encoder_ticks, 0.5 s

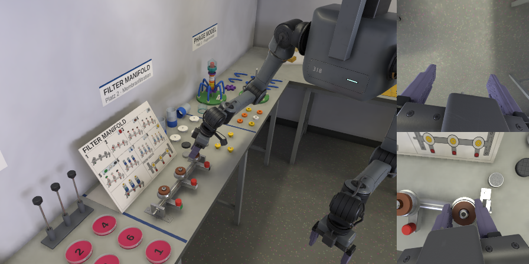R joints -3 24 -10 108 3 -89 62, 464 -364 103, 28 -34 -90, -77 -63 0, 42. L joints 1 1 2 100 6 -101 -8, 438 275 61, 0 0 -100, 0 -100 0, 94. Torso joints 524. Base. Camera 1116 437 904, -54 -63 -56, -76 65 0
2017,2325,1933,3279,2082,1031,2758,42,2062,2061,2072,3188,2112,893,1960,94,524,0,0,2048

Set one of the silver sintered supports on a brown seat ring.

2018,2324,1936,3283,2082,1027,2756,57,2062,2061,2072,3188,2112,893,1960,94,524,0,0,2048
